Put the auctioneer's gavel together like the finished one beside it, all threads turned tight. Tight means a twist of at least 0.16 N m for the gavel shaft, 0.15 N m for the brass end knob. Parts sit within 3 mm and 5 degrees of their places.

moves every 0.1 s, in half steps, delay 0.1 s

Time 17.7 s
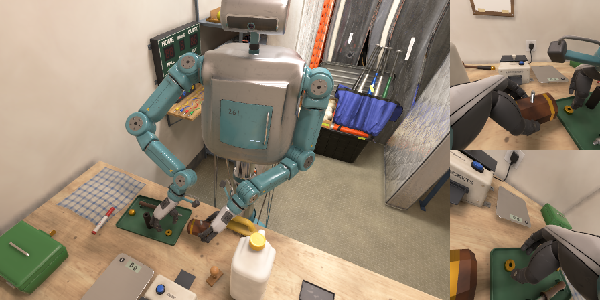C539 R442714393500600500413500452043t515518624i521576625m504577625e417637453 L478710384435574517526500597049t515486625i521422625m504422625e577668442

L472552477e463486465
L485542484500496500500e478488471
L495530493e488490481
L500520498e494494489
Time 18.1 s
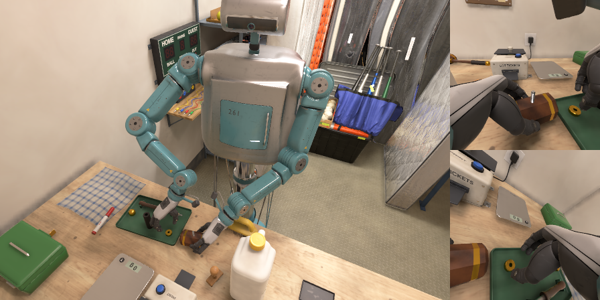C539 R442714393500600500413500452043t515518624i521576625m504577625e417637453 L472720380435574516524500597049t515486625i521422625m504422625e567664435

L502512498e500496492
L502508498t502473494i500517497m501511497e502498492
Lt500491499i500506499m500504499e503500495
Lt500501500i500499500m500499500
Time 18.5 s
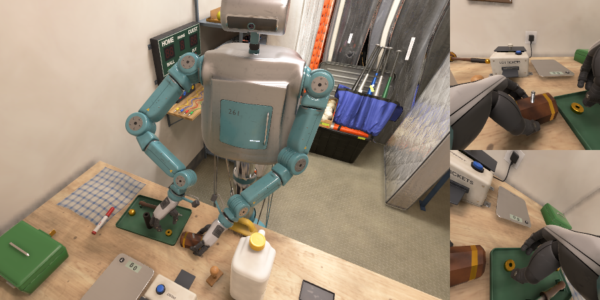C539 R442714393500600500413500452043t515518624i521576625m504577625e417637453 L472723380435574516524500597049t515486625i521422625m504422625e566663433

Lt500501500
Lt500501500i500498500m500498500
Lt500501500i500498500m500498500
Lt501505500i500494500m500494500
Lt501509500i500490500m500491500
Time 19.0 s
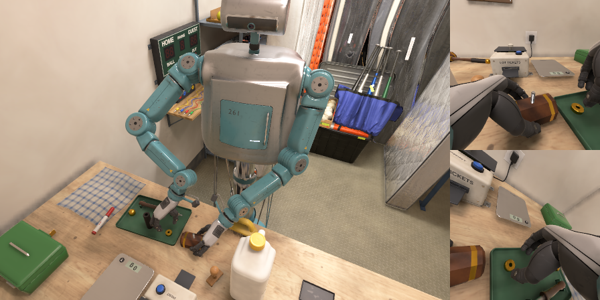C539 R442714393500600500413500452043t515518624i521576625m504577625e417637453 L472723380435574516524500597055t514490625i521420625m504420626e567663432

Lt501506500i500493500
Lt500502500
hold
Lm501500500
Lt500499500
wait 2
R500506500 L502500500t500502500i500498500m500498500
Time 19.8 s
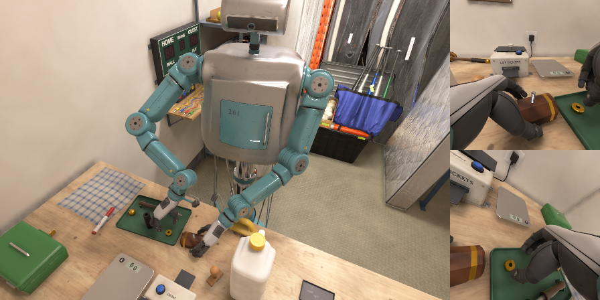C539 R442714393500600500413500452043t515518624i521576625m504577625e417637453 L472723380435574516524500597069t515495625i521411625m504411626e567663432

R500514500 L506500499
R500524500 L510502500
R500532498 L513502499
R500538498 L515502499
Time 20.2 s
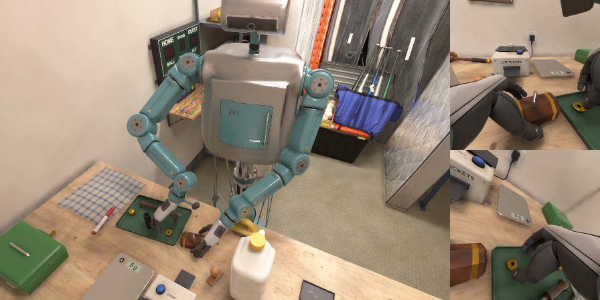C539 R442718393500600500412500452043t515518624i521576625m504577625e418639454 L473723380435574516524500597073t515497625i521410625m504409626e568664433

R498538500 L515502499
R498532500 L511500498
R500524500 L506500499
R500516500
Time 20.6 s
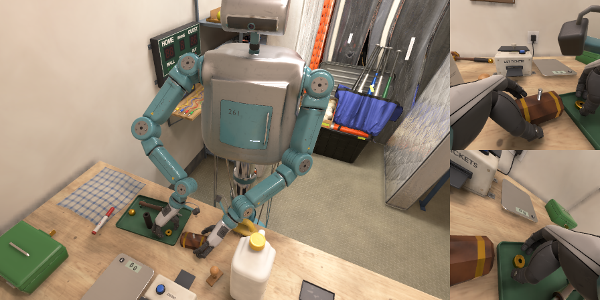C539 R442725393500600500413500452043t515518624i521576625m504577625e421642453 L476723379435574516524500597073t515497625i521410625m504409626e571664432

R500510500
R500504500
hold
Rt500503500i500498500m500497500 Lt500498500i500502500m500503500
Rt500509500i500492500m500492500 Lt500493500i500508500m500508500
Rt500512500i500489500m500488500 Lt500489500i500512500m500512500
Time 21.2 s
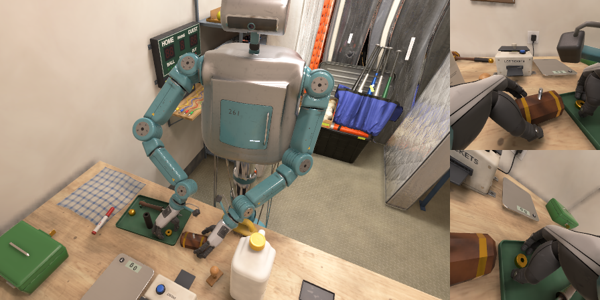C539 R442727393500600500413500452043t515518624i521576625m504576625e422643454 L476723379435574516524500597073t515497625i521410625m504409626e571664432

Rt500512500i500489500m500488500 Lt500489500i500512500m500512500
Ri500492500m500493500 Lt500490500i500512500m500512500
Rt501507498i500497499m500499499 Lt500501500i500501500m500501500
Rt501512496i500495498m500498498 Lt500495499i500502499m500500499
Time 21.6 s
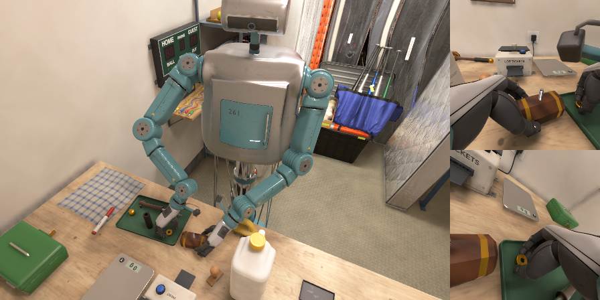C539 R442727393501600500413501451023t514526625i521565625m504564625e422643454 L476723379435574516524500597053t515488625i521421626m504421626e571664432

Rt502516495i500493497m500497498 Lt501488499i500504499m500501499
Rt501514497m500496499 Lt501484498i500508499m500504499
R500496502t501513497i499492498 Lt501486499
R500490500 Lt501485498i500511499m500507499
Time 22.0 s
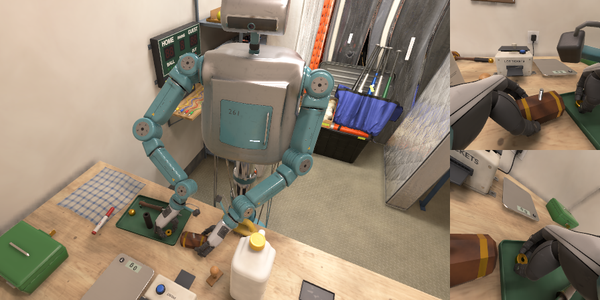C539 R442727393501600500413500452020t515529624i521564625m504564625e422643454 L476723379435574516524500597051t515487624i521421625m504421625e571664432

R503476497500498502500i499491498e491486494
R509462496500494500500e485480493
R520444492500490500500e483476492
R531434488500486500500e487476487 L500502500
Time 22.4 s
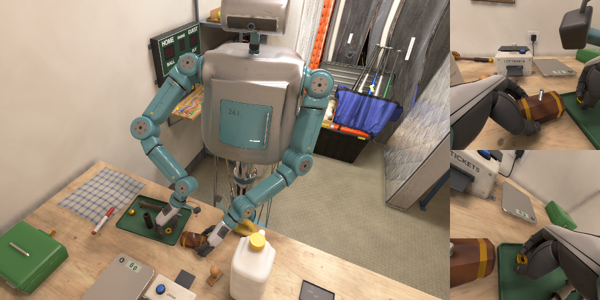C539 R443722392500600500414500450020t515529624i521564625m504564625e420640453 L476723379435574516524500597051t515487624i521422625m504422626e571664432

R547426482500480500500 L500504500
R559428476502474500500
R570438470502470500500 L502504498
R574454469500468500500
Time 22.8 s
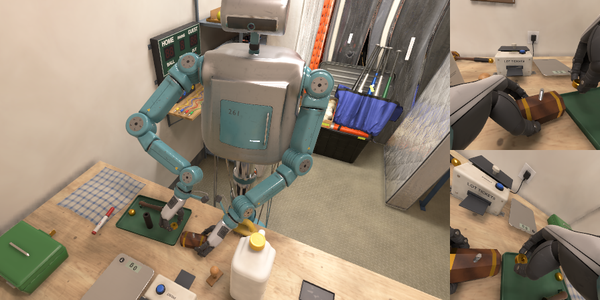C539 R452707388500600500422500438020t515529624i521564625m504564625e419635449 L476723379435574516524500597051t516488624i521422625m505422626e571664432

R570476472500470500500e526488467
R559496476500474500500 L502504500
R541510482500482500500
R525518489500488498500
